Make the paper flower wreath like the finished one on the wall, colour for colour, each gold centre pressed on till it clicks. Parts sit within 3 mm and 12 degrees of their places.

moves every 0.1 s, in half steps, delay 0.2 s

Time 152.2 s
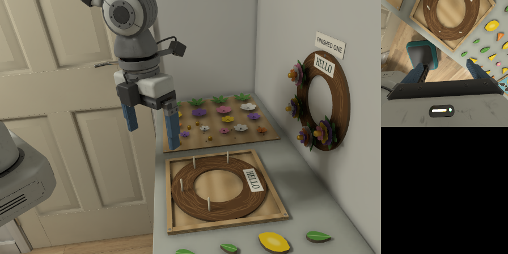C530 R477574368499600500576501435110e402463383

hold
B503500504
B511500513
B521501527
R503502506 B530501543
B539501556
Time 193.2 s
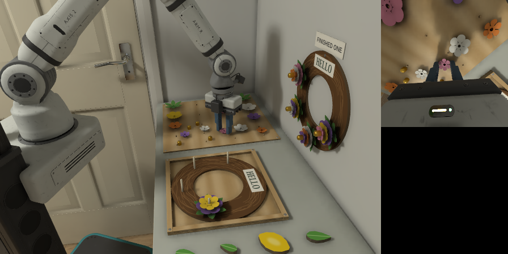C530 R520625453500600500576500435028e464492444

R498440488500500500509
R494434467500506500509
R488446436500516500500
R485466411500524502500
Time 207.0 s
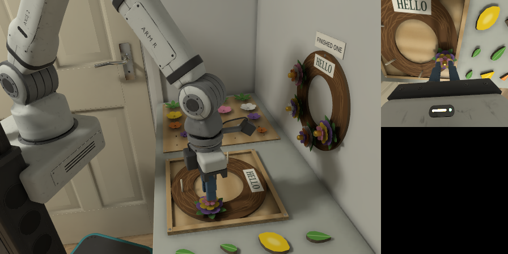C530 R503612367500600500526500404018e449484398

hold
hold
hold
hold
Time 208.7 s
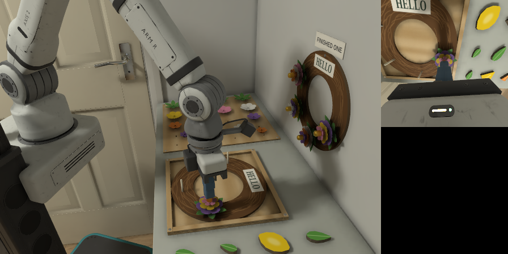C530 R503613367500600500526500404000e450484397

R500520500
R500524500
hold
hold
hold
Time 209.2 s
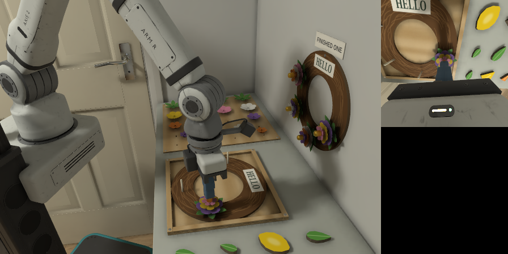C530 R503614367500600500526500404000e450484397

R499504508
R497488522500500500540
R489482559500496500540
R480484592500494500540
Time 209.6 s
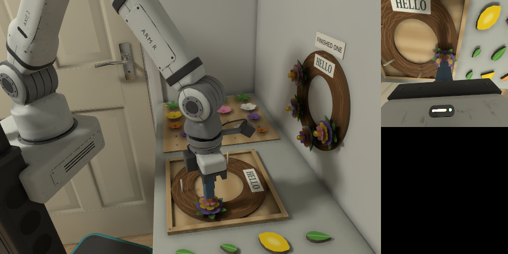C530 R503613368500600500526500404000e449483399

R479494606500492500540
R481498606500492500540
R478500608502492500540
R478500608502492500540
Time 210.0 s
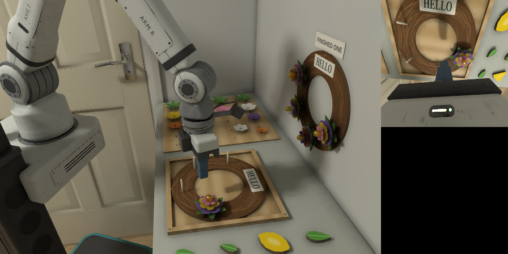C530 R499611387500600499531499405002e446477410

R478500608500492500540
R478500608500494500540
R478500608502494500533
R478500608502492500500
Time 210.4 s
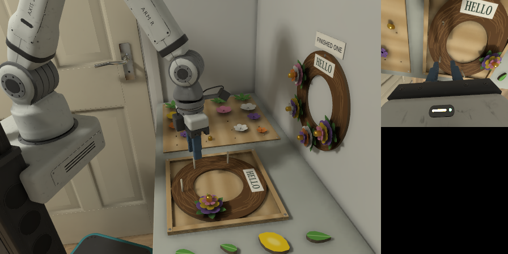C530 R495611410500600499536499407038e444474422

R478500608502492500500
R478500608502492500500
R478500608502492500500
R480500608502492500500
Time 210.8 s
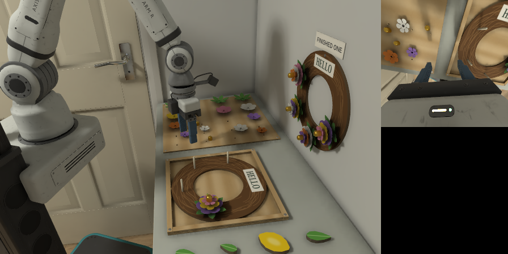C530 R490611433500600499541499409066e442472433

R478500608502492500500
R478500608502494500500
R480500608502494500500
R480500608500492500500
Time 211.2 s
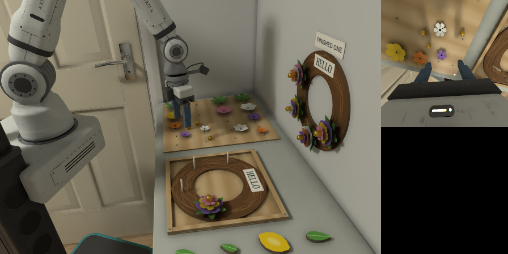C530 R486611455500600500546499411066e440472445

R480500608500492502500
R478500608502492502500
R478502608502492500500
R478504608502492500500
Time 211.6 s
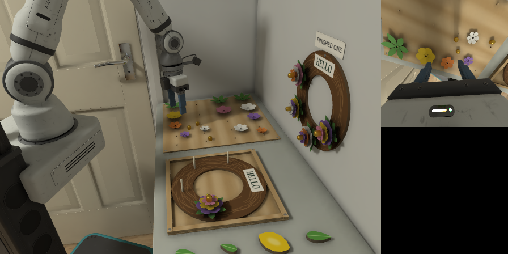C530 R481611478500600499551499414066e437473457

R481514604502492500500
R482526595502494500500
R487532569502496500500
R493530539502496500500
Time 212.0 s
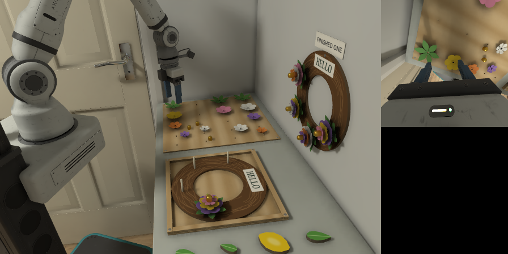C530 R477613500500600499556499417066e436478470

R498522518
R499516508
R500508504
hold
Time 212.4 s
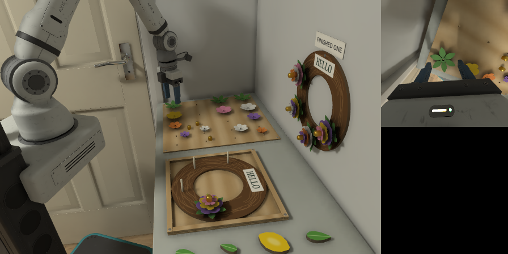C530 R476619508500600500557500418066e438482475

hold
hold
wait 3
R500512500
R500522500500498500500
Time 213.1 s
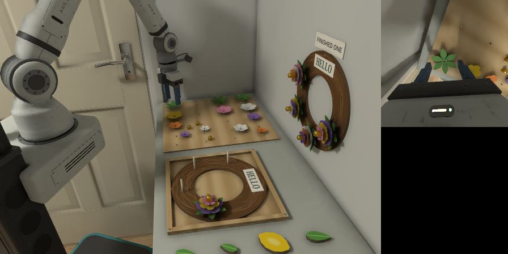C530 R475619509500600500557500418066e438482475

R500522500
R500514500500500500497
R500508500500500500496
R500506500
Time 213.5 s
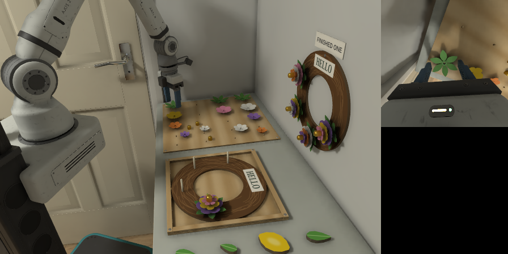C530 R475623509500600500558500419066e440484477

R500504500
R500502500500500500497
R500500500
R500500500500500500497
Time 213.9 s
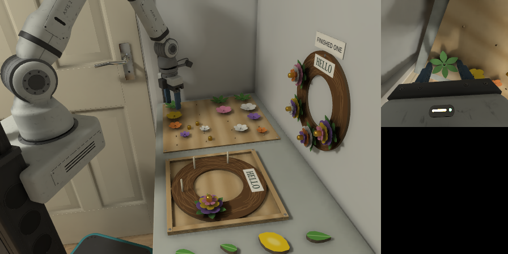C530 R475624509500600500558500419059e441485477

hold
hold
hold
hold
hold
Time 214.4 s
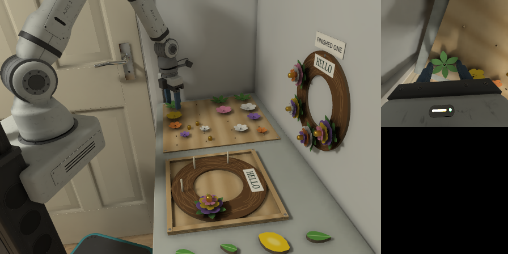C530 R476624509500600500558500419057e441485477

hold
hold
hold
R500498500500500500497
R500498500500500500496
R500500500500500500508
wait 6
R500484498
R500468496
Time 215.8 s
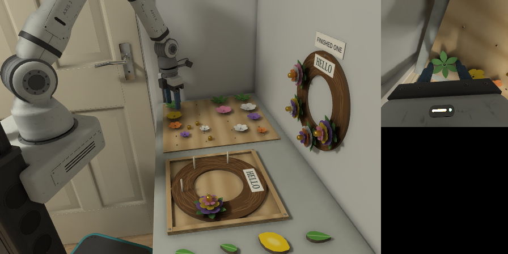C530 R476624509500600500558500419056e441485477

R500444486
R502430472
R508440438
R510462406
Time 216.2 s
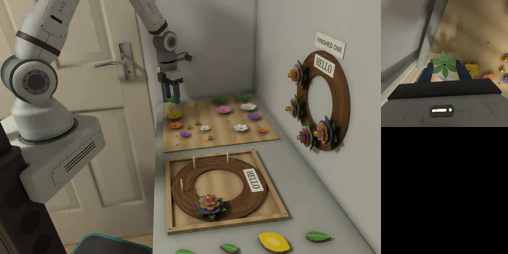C530 R476614506500600500558500419056e436478471

R514484391
R512494387498500500500
R512500385
R512500385
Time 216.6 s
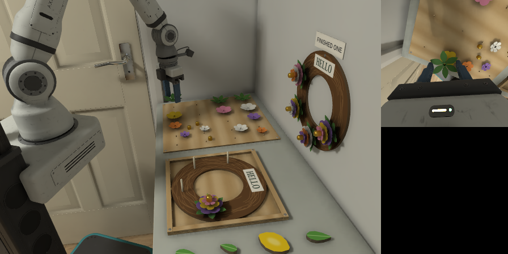C530 R478609485500600501558501418056e435472458

R512500385
R512500385
R514500385
R514502385
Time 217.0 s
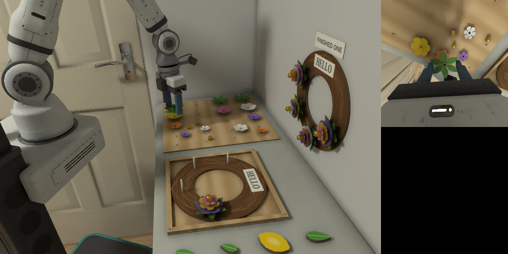C530 R480609460500600501558501419056e436470445

R514502385
R512500385
R512500385
R512500385
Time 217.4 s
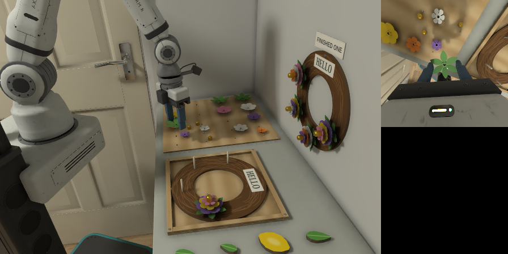C530 R483609436500600501558501419056e437469433

R514500385
R514500385
R514500385
R512500391
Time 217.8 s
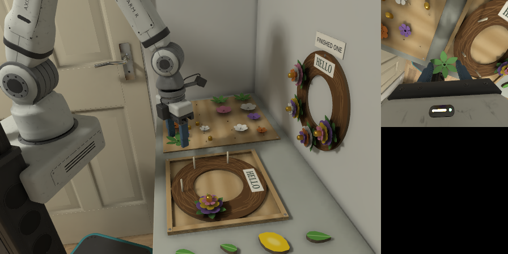C530 R485609412500600501558501418056e438470421

R510502417
R507502444
R506500467
R504500480498500500500
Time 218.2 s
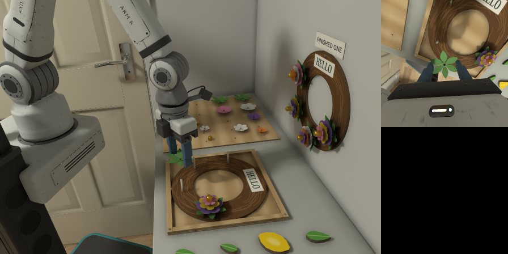C530 R487609394500600501558501418056e439472412

R501500490
hold
hold
hold
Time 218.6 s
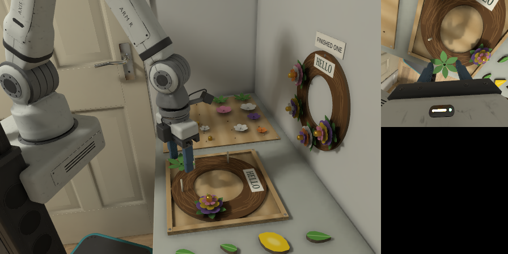C530 R487609391500600500558500419056e439473411

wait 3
R500502488
R499504476
R498508469
R498508471
R500510482
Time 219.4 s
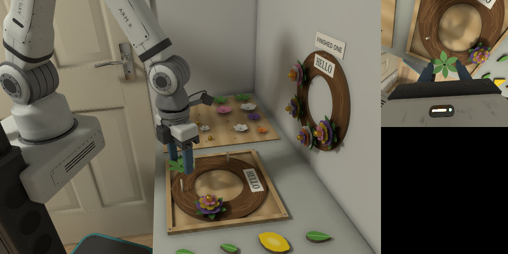C530 R487610388500600500558500419056e440474409

R499510492
R500514498
R500518500
R500526500
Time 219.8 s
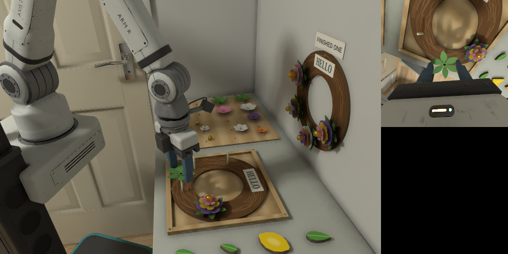C530 R487612385500600500558500419056e442475407

R500534500
R500538500
R500534500
R500526500
